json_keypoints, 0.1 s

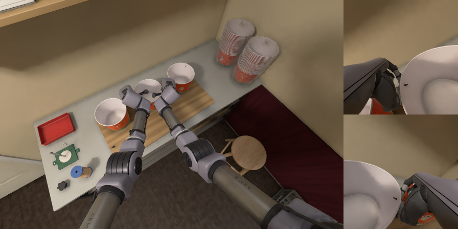R 729 -91 124, 26 10 -96, 94 -23 23, 0, tips 16 36 108, 21 54 110, 5 45 62, -12 43 56, -28 41 51. L 726 101 124, 17 -6 -98, -91 -39 -14, 0, tips 13 -37 108, 21 -54 110, 5 -45 63, -12 -43 55, -28 -41 51. Base. Camera 219 -15 859, 41 -10 -91, -24 -97 0
{"right": {"points": [697.9, -104.0, 239.6, 719.5, -89.1, 122.1, 738.4, -93.8, 126.7], "thumb": [16.1, 36.0, 108.2], "index": [21.4, 53.6, 109.8], "middle": [5.0, 45.1, 62.3], "ring": [-11.8, 43.3, 55.8], "little": [-27.8, 40.5, 50.6]}, "left": {"points": [705.7, 107.6, 241.6, 717.2, 96.9, 122.2, 735.4, 104.8, 125.0], "thumb": [13.4, -36.7, 107.9], "index": [21.5, -53.8, 110.1], "middle": [5.0, -44.5, 63.2], "ring": [-11.8, -43.0, 55.4], "little": [-27.8, -40.5, 51.1]}, "base": [0.0, 0.0, 0.000]}

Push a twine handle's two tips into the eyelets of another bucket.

{"right": {"points": [696.7, -100.1, 239.6, 718.4, -85.0, 122.1, 737.3, -89.7, 126.7], "thumb": [22.5, 58.8, 95.3], "index": [20.4, 30.6, 88.0], "middle": [5.0, 45.1, 62.2], "ring": [-11.7, 43.3, 55.8], "little": [-27.5, 40.1, 51.0]}, "left": {"points": [705.5, 103.9, 241.9, 716.9, 93.2, 122.5, 735.3, 101.2, 125.3], "thumb": [21.7, -58.7, 94.0], "index": [19.4, -30.8, 88.2], "middle": [5.0, -44.6, 63.1], "ring": [-11.7, -43.0, 55.3], "little": [-27.6, -40.6, 51.1]}, "base": [0.0, -0.2, 0.000]}
